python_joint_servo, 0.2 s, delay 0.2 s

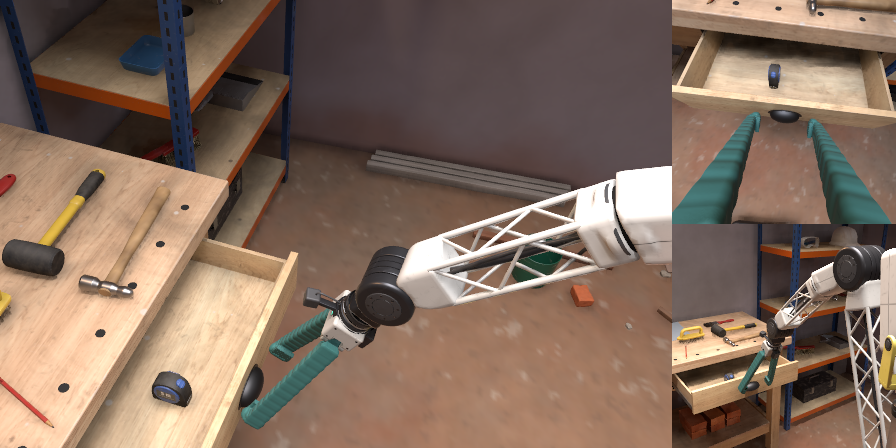R joints 2 14 119 3 20 -5, 871 -22 795, 46 0 -89, 0 -100 0, 126. Torso joints 182. Camera 656 618 1899, 13 -70 -70, -96 -27 9
arm.servo_j([0.037, 0.245, 2.079, 0.054, 0.343, -0.081])
arm.gripper.move(0.126)
torso.move(0.182)

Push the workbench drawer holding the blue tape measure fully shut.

arm.servo_j([0.034, 0.313, 2.105, 0.054, 0.255, -0.079])
